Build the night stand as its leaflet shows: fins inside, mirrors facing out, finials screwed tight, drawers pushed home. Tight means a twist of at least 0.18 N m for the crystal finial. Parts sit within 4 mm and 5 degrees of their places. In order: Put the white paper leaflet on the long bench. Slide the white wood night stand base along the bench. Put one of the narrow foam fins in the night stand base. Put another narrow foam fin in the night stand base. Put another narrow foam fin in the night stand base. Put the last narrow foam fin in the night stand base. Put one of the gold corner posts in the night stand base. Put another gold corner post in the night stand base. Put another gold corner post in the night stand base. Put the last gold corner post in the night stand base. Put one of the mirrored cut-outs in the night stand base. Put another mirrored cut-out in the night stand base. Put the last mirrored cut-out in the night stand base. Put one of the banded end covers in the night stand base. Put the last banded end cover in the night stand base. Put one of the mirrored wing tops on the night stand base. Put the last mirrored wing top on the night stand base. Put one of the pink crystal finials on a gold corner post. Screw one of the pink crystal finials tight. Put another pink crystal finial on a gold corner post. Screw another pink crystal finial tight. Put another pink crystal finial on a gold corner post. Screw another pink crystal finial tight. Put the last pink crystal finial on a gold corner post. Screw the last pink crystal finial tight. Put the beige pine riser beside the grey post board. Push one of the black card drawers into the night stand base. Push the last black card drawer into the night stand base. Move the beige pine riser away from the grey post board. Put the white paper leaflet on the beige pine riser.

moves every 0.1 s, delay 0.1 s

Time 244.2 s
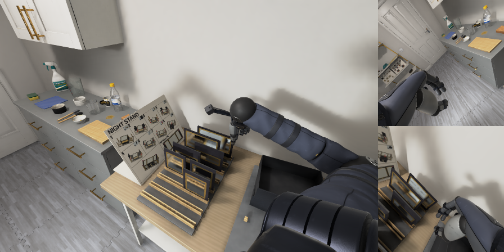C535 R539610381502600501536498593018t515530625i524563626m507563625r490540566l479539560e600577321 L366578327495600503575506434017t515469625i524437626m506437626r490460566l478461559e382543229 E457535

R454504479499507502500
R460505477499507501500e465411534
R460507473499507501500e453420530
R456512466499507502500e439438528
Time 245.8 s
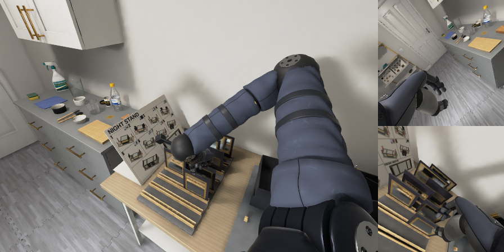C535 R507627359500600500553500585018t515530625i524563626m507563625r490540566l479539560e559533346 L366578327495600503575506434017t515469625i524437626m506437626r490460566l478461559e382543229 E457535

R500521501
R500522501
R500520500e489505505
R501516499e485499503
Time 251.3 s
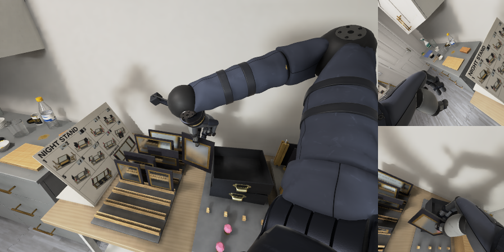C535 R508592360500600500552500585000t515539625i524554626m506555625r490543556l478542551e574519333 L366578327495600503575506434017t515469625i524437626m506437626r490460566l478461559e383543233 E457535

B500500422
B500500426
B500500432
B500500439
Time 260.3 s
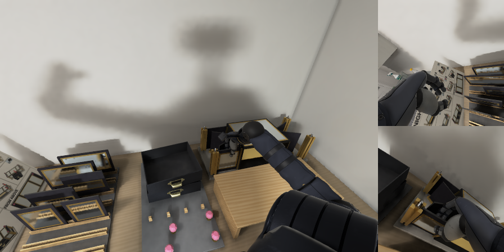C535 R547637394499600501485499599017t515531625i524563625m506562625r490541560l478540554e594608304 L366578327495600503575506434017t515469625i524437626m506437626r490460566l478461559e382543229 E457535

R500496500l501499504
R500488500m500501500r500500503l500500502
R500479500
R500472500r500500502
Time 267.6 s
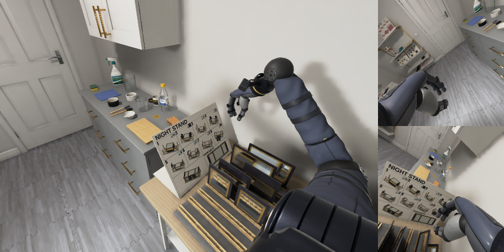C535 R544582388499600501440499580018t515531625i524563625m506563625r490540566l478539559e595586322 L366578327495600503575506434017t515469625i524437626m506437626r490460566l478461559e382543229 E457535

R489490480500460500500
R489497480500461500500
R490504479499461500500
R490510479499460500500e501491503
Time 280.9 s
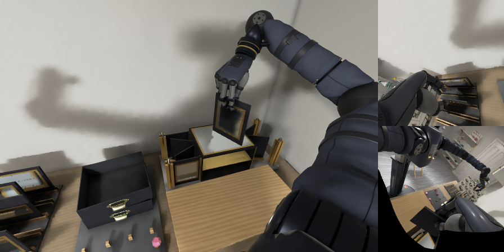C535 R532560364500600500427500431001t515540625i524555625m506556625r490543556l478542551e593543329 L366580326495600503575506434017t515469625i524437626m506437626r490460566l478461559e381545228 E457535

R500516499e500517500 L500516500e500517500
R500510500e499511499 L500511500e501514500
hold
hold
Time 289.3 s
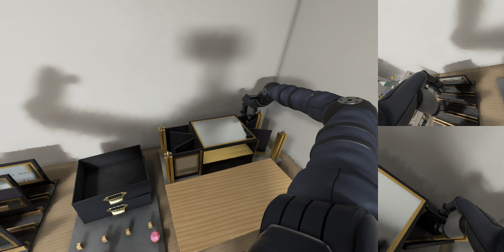C535 R573618433501600500475500597010t515535625i524560625m507560625r490543556l478542551e591553333 L366578326495600503575506434017t515469625i524437626m506437626r490460566l478461559e382543228 E457535

Rt500496499r500498507l501498506
Rl501500504
R500498500r500501503l500500503
R500492500r500500502l500500502
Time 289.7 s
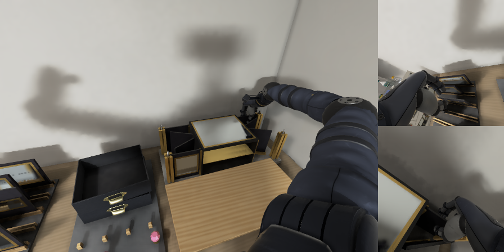C535 R573618433501600500475500597018t515530624i524563625m507563625r490541563l479540557e591553333 L366578326495600503575506434017t515469625i524437626m506437626r490460566l478461559e382543228 E457535

R500484500
R500475499r500499502
R500471499t500501500l500500501
R500473500
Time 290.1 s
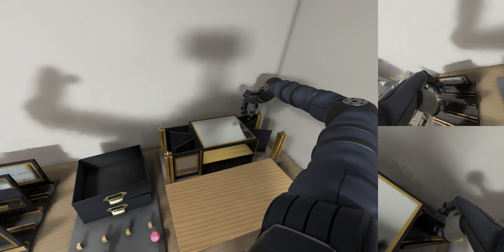C535 R573610433501600501475500597018t515530624i524563625m507563625r490541565l478540558e593553332 L366578326495600503575506434017t515469625i524437626m506437626r490460566l478461559e382543228 E457535

R500479500l501499501
R500488500
hold
hold
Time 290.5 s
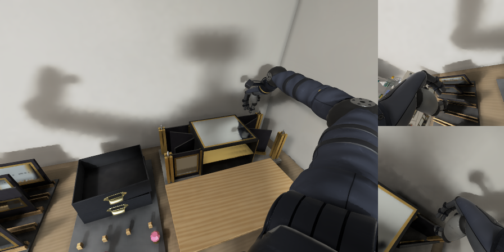C535 R573603433501600501475500597017t515531624i524563625m507563625r490540566l479539559e593553332 L366578326495600503575506434017t515469625i524437626m506437626r490460566l478461559e382543229 E457535

hold
L499500495500504500500t500501500
L498501489500508499500
L496503480499513498500
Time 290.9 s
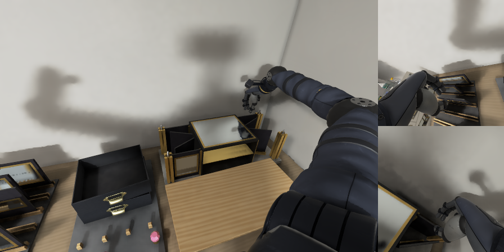C535 R573603433501600500475500597017t515531624i524563625m507563625r490540566l479539559e593552331 L365578324495600503571505430018t515470625i524437626m506437626r490460566l478461559e380544225 E457535

L494506471499518498500
L492512463499522498500
L492520458498525498500
L493531461498524498500
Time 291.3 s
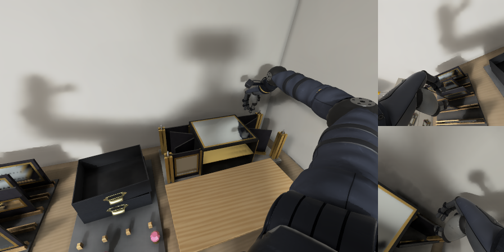C535 R573603433501600500475500597017t515531624i524563625m507563625r490540566l479539559e593552332 L363583310498600501546502411018t515470625i524437626m506437626r490460566l478461559e374550208 E457535

L494540468499520498500e494522465
L496543481499513499500e497519477
L498540492499506499500e499514491
L500532498
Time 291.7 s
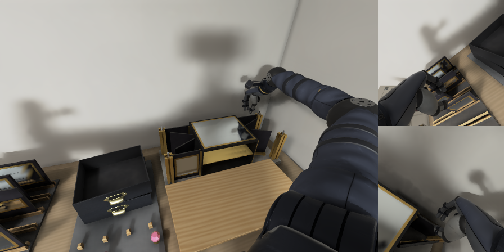C535 R573603433501600500475500597017t515531624i524563625m507563625r490540566l479539559e593553332 L361601301500600500527500404018t515470625i524437626m506437626r490460566l478461559e373558198 E457535

L500521500500501500500
L500511500
hold
hold
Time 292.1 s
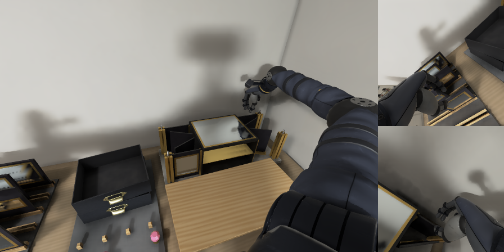C535 R573602433501600501475500597017t515531624i524563625m507563625r490540566l479539559e593552332 L361606300500600500526500403018t515470625i524437626m506437626r490460566l478461559e373560197 E457535

hold
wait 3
L501500500
hold
hold
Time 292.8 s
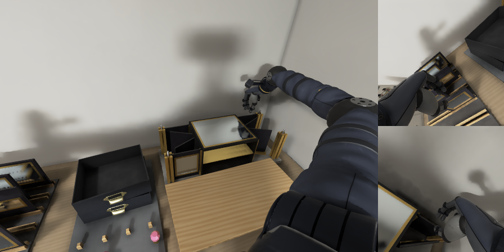C535 R573603433501600500475500597017t515531624i524563625m507563625r490540566l479539559e593552332 L361606301500600500526500403018t515470625i524437626m506437626r490460566l478461559e373560197 E457535

hold
L500507500
L500515500
L499521500
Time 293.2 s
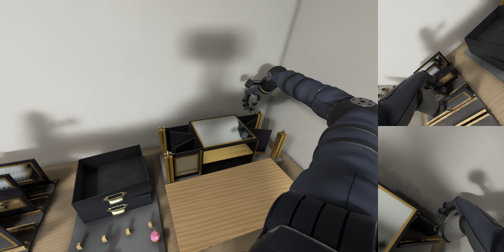C535 R573603433501600500475500597017t515531624i524563625m507563625r490540566l479539559e593552332 L361608301500600500526500403018t515470625i524437626m506437626r490460566l478461559e373561197 E457535

L499522500
L500521499
L500516499
L500510499
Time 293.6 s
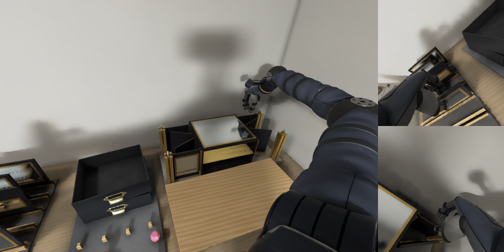C535 R573603433501600500475500597017t515531624i524563625m507563625r490540566l479539559e593552332 L361617301500600500526500403018t515470625i524437626m506437626r490460566l478461559e373565197 E457535

L500503500
hold
Lt500495500i500505500m500505500
Lt500494500i500506500m500506500
Li500507500m500506500
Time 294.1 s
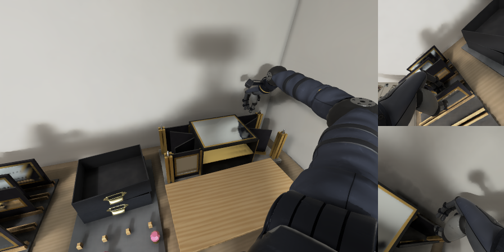C535 R573603433501600500475500597017t515531624i524563625m507563625r490540566l479539559e593552332 L361619301500600500526500403016t515469625i524438626m506438626r490460566l478461559e373566197 E457535

Lt500495500i499507500m500506500
Lt500495500i499507500m500506500
Lt500495500m500506499
Lt500496498i500503498m500502498
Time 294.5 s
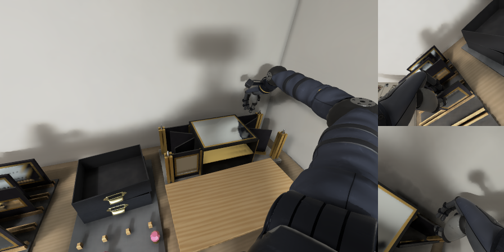C535 R573603433501600500475500597017t515531624i524563625m507563625r490540566l479539559e593552332 L361618301500600500526500403002t515463625i524446627m506446627r490460566l478461559e373566197 E457535

Lt501491496i499504497m500503497r500499498l501499498
Lt501489496r500500497l501499497
Lt501488497i499505498m500504499r500500497
Lr500500497l501500498
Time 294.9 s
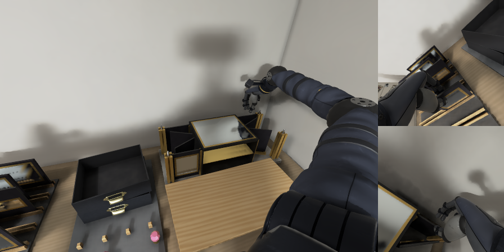C535 R573603433501600500475500597017t515531624i524563625m507563625r490540566l479539559e593552332 L361619301500600500526500404001t515462624i524447626m506447625r490460564l479460557e373566197 E457535

Lt501490497m500505498r500500497l500500498
hold
R499499499 L500499500i498507498r500500497l500500498
R495493498500499500500 L500493500
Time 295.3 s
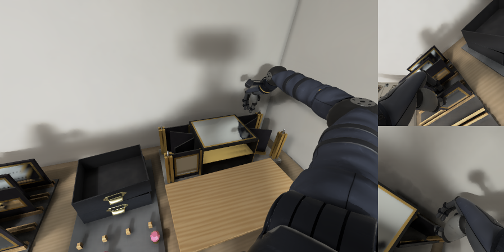C535 R573603433501600500475500597017t515531624i524563625m507563625r490540566l479539559e593553332 L361618301500600500526500404000t515462625i524447626m507447626r490460561l479460555e373566197 E457535

R490486495500497500500 L500483500r500499497l500499498
R478482488500495500500 L500470500
R466481481500494500500 L500459500e499481500
R455482477500493500500 L500451500i499505498r500499499l500499498e499477501
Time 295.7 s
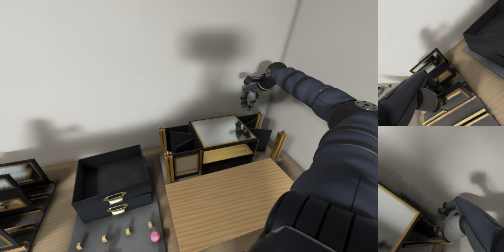C535 R568598431501600500471500596017t515531624i524563625m507563625r490540566l479539559e594555331 L361612301500600500526500404000t515463625i524448626m507447625r490459558l478460553e373563197 E457535

R449486473500492500500 L500446500
R447489471499492500500 L500443500
R447490471499492501500 L500442500i498505498r499499499
R447492470499492501500 L500443500
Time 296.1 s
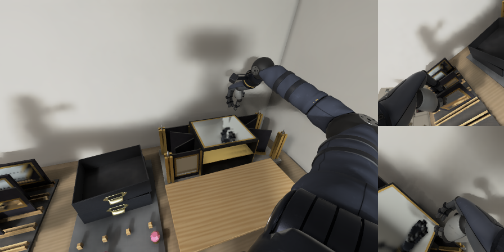C535 R545591418501600501460500592017t515531624i524563625m507563625r490540566l479539559e595560330 L361586301500600500526500404000t515463625i525448626m507447626r490458557l478459551e373552199 E457535

R448494468500492501500 L500444500e504473508
R448495467500492501500 L500448500
R449496466499493501500e493471504 L500455500
R449496466499493500500e489469506 L500467500
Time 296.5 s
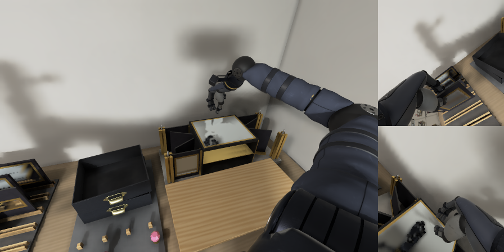C535 R522588405501600501449499586017t515531624i524563625m507563625r490540566l479539559e593550331 L361563301500600500526500403000t515462625i524447626m507447626r490458556l478458551e375542203 E457535

R449497465499492500500e487470506 L500478500
R450497463500492501500e483467506 L499489500
R451497462500493501500e480467506
R453498461499493501500
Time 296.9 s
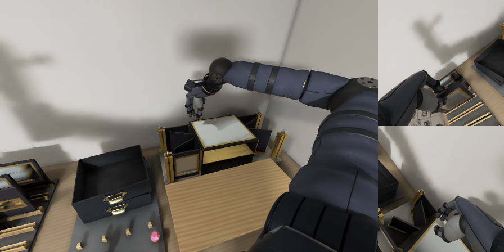C535 R501587389501600501440500580017t515531624i524563625m507563625r490540566l479539559e586536334 L361555301500600500526500404000t515462625i524447626m507447626r490458556l478458551e376539205 E457535

R453499460499492501500 L500500499
R454500459500492501500
R455501459500492501500
R455501458499492501500
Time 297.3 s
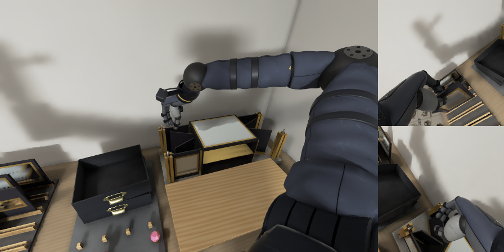C535 R481587372501600501432500573017t515531624i524563625m507563625r490540566l479539559e573523336 L361555300500600500526500404000t515462625i524447626m507447626r490458556l478458551e376539205 E457535

R456501458499492500500 Lt502489497m499504499r500499500
R460502461500493500500
R465504465500493501500 L500500500
R475505474500494501500
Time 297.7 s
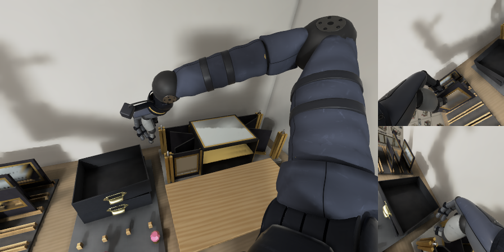C535 R463588355501600500424500565017t515531624i524563625m507563625r490540566l479539559e556513337 L361555301500600500526500404000t515462625i524447626m506446626r490457556l478458551e376539205 E457535

R485505484499495501500
R493503493
hold
hold
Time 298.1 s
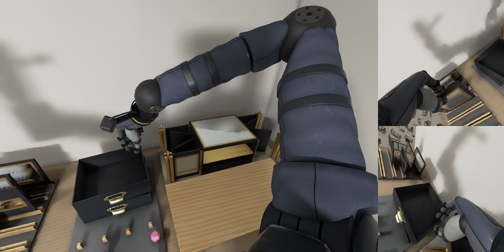C535 R456589348500600500420500560017t515531624i524563625m507563625r490540566l479539559e552512338 L361555301500600500526500404000t515462625i524447626m506446626r490457556l478458551e376539205 E457535

hold
hold
B500500496
B500500490
B500500482
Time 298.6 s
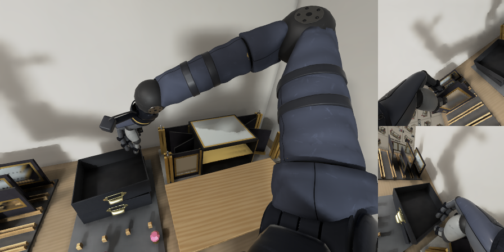C535 R456589349500600500420500560017t515531624i524563625m507563625r490540566l479539559e552512338 L361555301500600500526500403000t515462625i524447626m506446626r490457556l478458551e376539205 E457535

B500500476
L502500501 B500500469
R501500500 L501500501 B500500462
R501500500 L501500501 B500500455
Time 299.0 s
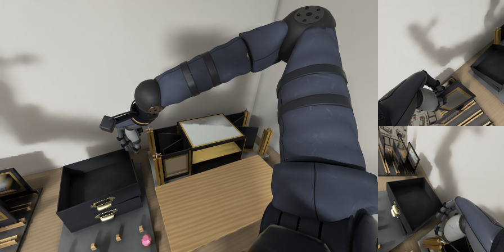C535 R456589349500600500420500560017t515531624i524563625m507563625r490540566l479539559e552512338 L361555301500600500526500403000t515462625i524447626m506446626r490457556l478458551e376539205 E457535

L501499501 B500500450
B500500444
R501500500 B500500439
B500500434
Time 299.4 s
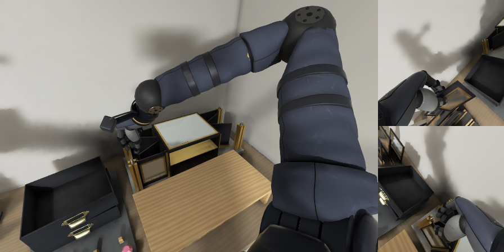C535 R457589349500600499420500560017t515531624i524563625m507563625r490540566l479539559e552512338 L361555301500600500526500403000t515462625i524447626m506446626r490457556l478458551e376539205 E457535

B500500430
R501499500 L501500501 B500500426
B500500423
B500500420
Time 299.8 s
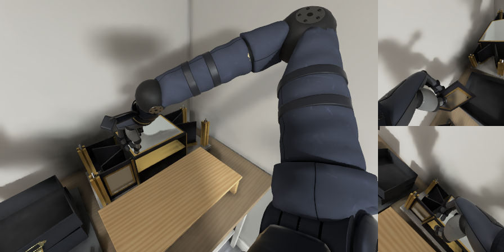C535 R457589349500600499420500560017t515531624i524563625m507563625r490540566l479539559e552512338 L361555301500600500526500403000t515462625i524447626m506446626r490457556l478458551e376539205 E457535

R501500500 B500500417
B500500416
B500500415
B500500414
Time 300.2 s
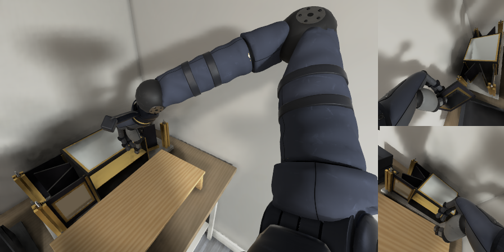C535 R457589349500600499420500560017t515531624i524563625m507563625r490540566l479539559e549512339 L361555301500600500526500403000t515462625i524447626m506446626r490457556l478458551e376539201 E457535

B500500414
B500500415
B500500417
B500500418
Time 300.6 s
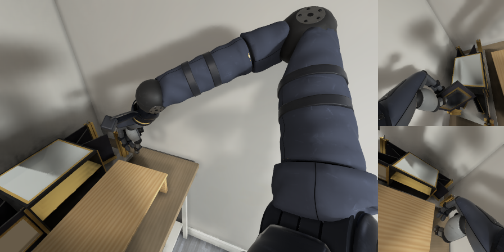C535 R457589349500600499420500560017t515531624i524563625m507563625r490540566l479539559e552512338 L361555301500600500526500403000t515462625i524447626m506446626r490457556l478458551e376539205 E457535

B500500421
B500500424
B500500428
B500500432
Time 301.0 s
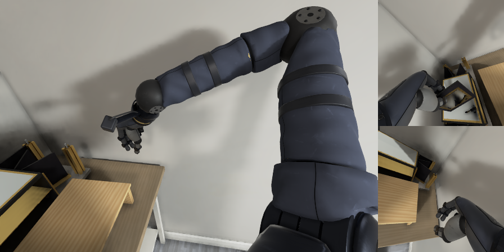C535 R457589349500600499420500560017t515531624i524563625m507563625r490540566l479539559e552512338 L361555301500600500526500403000t515462625i524447626m506446626r490457556l478458551e376539205 E457535

B500500437
B500500442
B500500448
L499499498 B500500454
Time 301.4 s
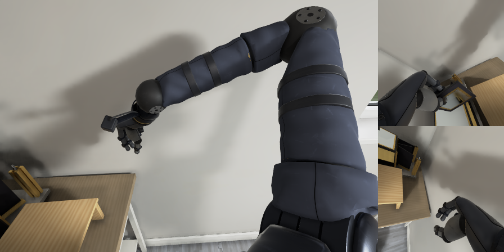C535 R457589349500600499420500560017t515531624i524563625m507563625r490540566l479539559e552512338 L361555301500600500526500403000t515462625i524447626m506446626r490457556l478458551e376539205 E457535

R499500499 B500500460
B500500466
B500500473
B500500480
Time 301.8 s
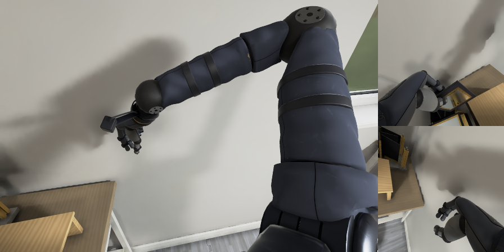C535 R457589348500600499420500560017t515531624i524563625m507563625r490540566l479539559e552512338 L361555301500600500526500403000t515462625i524447626m506446626r490457556l478458551e376539205 E457535

L500500499 B500500487
R498499499 L499500498 B500500494
hold
R499500499
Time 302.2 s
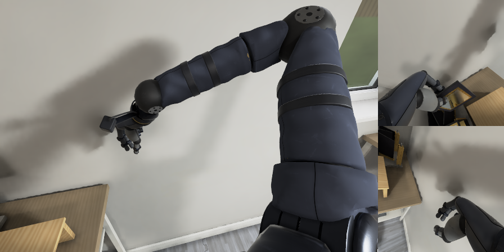C535 R456589348500600499420500560017t515531624i524563625m507563625r490540566l479539559e551512338 L361555301500600500526500404000t515462625i524447626m506446626r490457556l478458551e376539205 E457535

Lm500505497
hold
hold
E504500
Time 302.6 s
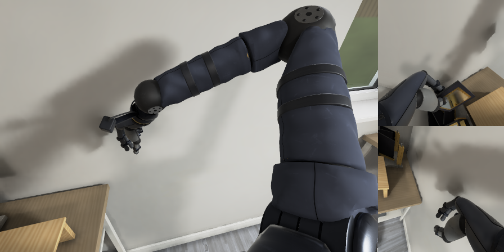C535 R456589348500600499420500560017t515531624i524563625m507563625r490540566l479539559e551512338 L361555301500600500526500404000t515462625i524447626m507447626r490457556l478458551e376539205 E457535

E523500
E554500
E588500
E617501
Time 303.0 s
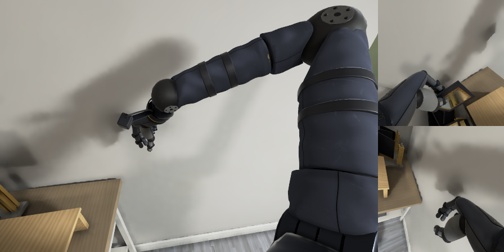C535 R479589354500600500432500574017t515531624i524563625m507563625r490540566l479539559e570512327 L376555324500600500508500400000t515462625i524447626m507447626r490457556l478458551e373539228 E467535

E634501
E637500
E626500
E602500
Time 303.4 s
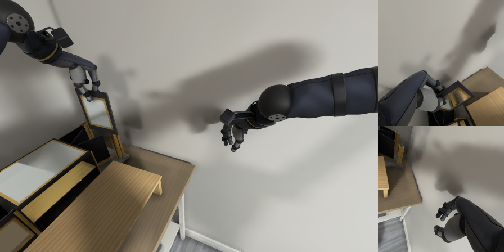C535 R550589346499600500483500599017t515531624i524563625m507563625r490540566l479539559e612512273 L447555376500600500453500412000t515462625i524447626m507447626r490457556l478458551e393539296 E500535

E567500
hold
hold
hold
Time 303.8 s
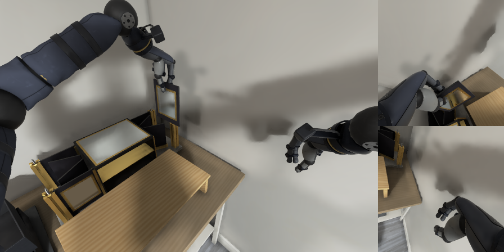C535 R575589331499600500506500600017t515531624i524563625m507563625r490540566l479539559e619512246 L482555384500600500434500424000t515462625i524447626m507447626r490457556l478458551e411539318 E513535

hold
hold
hold
L498500501499494499500
L496500503499487498500
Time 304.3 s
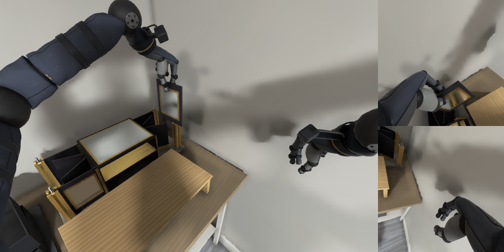C535 R576589331499600500506500600017t515531624i524563625m507563625r490540566l479539559e619512246 L483555384500600499437500423000t515462625i524447626m507447626r490457556l478458551e411539319 E513535

L493500506498478496500
L490501509497470495500
L486502511497465494500
L485503513499463493500e498496498
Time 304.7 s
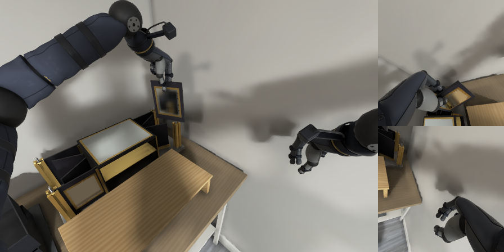C535 R576589331499600500506500600017t515531624i524563625m507563625r490540566l479539559e620512246 L479555388508600497473500404000t515462625i524447626m507447626r490457556l478458551e410538318 E513535

L484505513500462493500e499495498
L484507512500462493500e502496500
L485509512501462493500e505499502
L486512512502462493500e508500504
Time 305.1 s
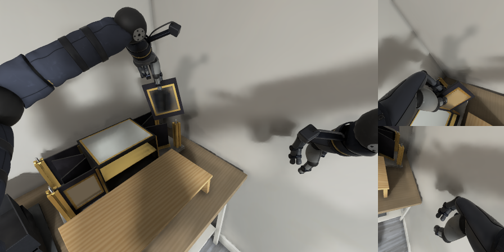C535 R576589331499600500506500600017t515531624i524563625m507563625r490540566l479539559e620512246 L472558394519598505528500404000t515462625i524447626m507447626r490457556l478458551e411536318 E513535

L487519511504462494500e509502505
L489525509504465495500
L493534505503476496500
L497539502502487498500
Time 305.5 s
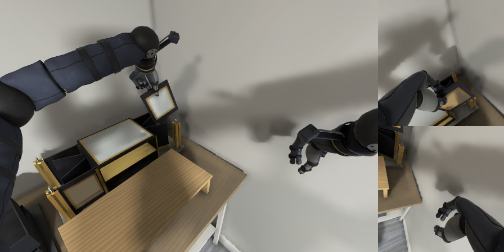C535 R576589331499600500506500600017t515531624i524563625m507563625r490540566l479539559e619512246 L468569398520596520569500428000t515462625i524447626m507447626r490457556l478458551e413539320 E513535

L499535500
L500524500
L500512500
L500504499
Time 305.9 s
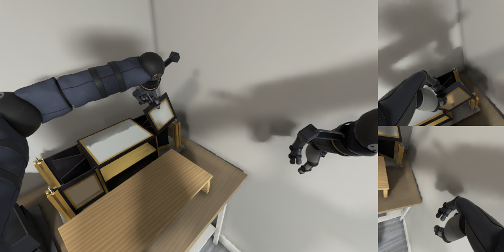C535 R576589331499600500506500600017t515531624i524563625m507563625r490540566l479539559e620512246 L468580398520596522573500431000t515462625i524447626m507447626r490457556l478458551e413545321 E513535

hold
hold
L499500500500499501500
L499500500500498502500
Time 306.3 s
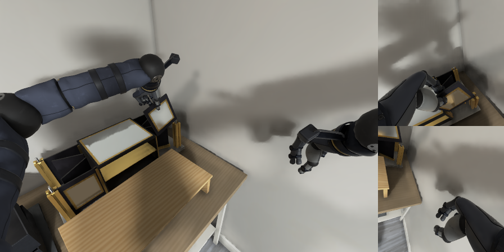C535 R576589331499600500506500600017t515531624i524563625m507563625r490540566l479539559e620512246 L468580398519596522573501431000t515462625i524447626m507447626r490457556l478458551e413545321 E513535

L499499499501498503500
L498499498501498503500
L498500497
L497500497
